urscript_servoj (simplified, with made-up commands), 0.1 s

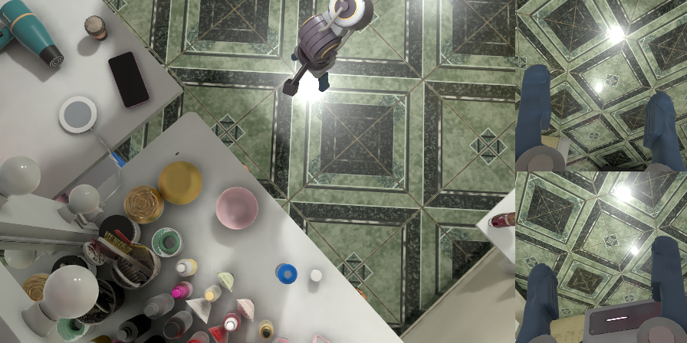R joints 161 -13 59 77 53 -78 7, 308 45 321, 0 0 -100, 0 -100 0, 72. L joints 152 -6 -60 93 -65 -60 6, 341 391 278, 0 0 -100, 0 -100 0, 72. Torso joints 412. Base. Camera 673 617 1378, -10 -12 -99, -77 64 0
right: servoj([2.8046, -0.2285, 1.0276, 1.3362, 0.9241, -1.3528, 0.1217])
right: rq_move(0)
left: servoj([2.6514, -0.0966, -1.0514, 1.6240, -1.1418, -1.0517, 0.1023])
left: rq_move(0)
set_torso([0.412])
set_base([0.000, 0.000, 0.0000])

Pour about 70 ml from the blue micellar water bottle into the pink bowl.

sync()
